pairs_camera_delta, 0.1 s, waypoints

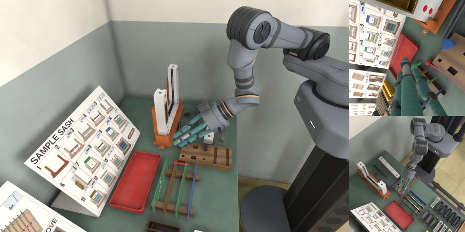R 16 94 784, -77 54 34, 31 -15 94, 31. Base. Camera 1468, -3 -77 -64

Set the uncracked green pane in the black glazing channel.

position x=-1 y=+25 z=-19 rotation rx=+5.2 ry=-0.7 rz=-12.1 | base forward=+0 left=+0 turn_left=+0.0
